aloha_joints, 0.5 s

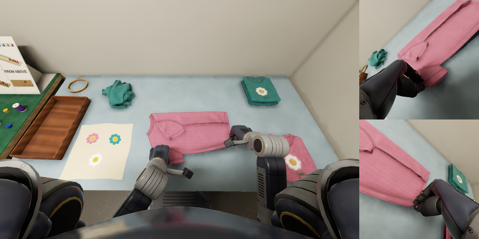R joints -25 -20 35 131 14 -80 -3, 338 -243 53, -5 0 -100, 100 1 -5, 0, tips 13 39 125, 21 49 125, 3 48 126, -12 47 121, -28 49 110. L joints -7 -32 -39 129 -43 -72 38, 261 60 35, 1 0 -100, -100 0 -1, 0, tips 14 -38 125, 21 -51 126, 4 -50 126, -13 -47 122, -28 -49 109. Torso joints 583. Base. Head 0 58. Camera 100 -1 630, 53 0 -85, 0 -100 0
[-0.124, -0.558, -0.681, 2.256, -0.745, -1.265, 0.667, 0.00, 0.014, -0.038, 0.125, 0.021, -0.051, 0.126, 0.004, -0.050, 0.126, -0.013, -0.047, 0.122, -0.028, -0.049, 0.109, -0.443, -0.344, 0.613, 2.283, 0.250, -1.398, -0.053, 0.00, 0.013, 0.039, 0.125, 0.021, 0.049, 0.125, 0.003, 0.048, 0.126, -0.012, 0.047, 0.121, -0.028, 0.049, 0.110, 0.583, 0.000, 0.000, 0.000, -0.001, 1.012]

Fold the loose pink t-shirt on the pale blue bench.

[-0.011, -0.332, -0.801, 2.318, -0.619, -1.575, 0.566, 0.00, 0.019, -0.072, 0.108, 0.019, -0.032, 0.117, 0.005, -0.042, 0.121, -0.013, -0.047, 0.122, -0.027, -0.049, 0.109, -0.443, -0.344, 0.612, 2.282, 0.250, -1.397, -0.053, 0.00, 0.019, 0.074, 0.108, 0.019, 0.030, 0.117, 0.005, 0.038, 0.121, -0.012, 0.047, 0.121, -0.028, 0.049, 0.110, 0.583, 0.000, 0.000, 0.000, -0.002, 1.012]
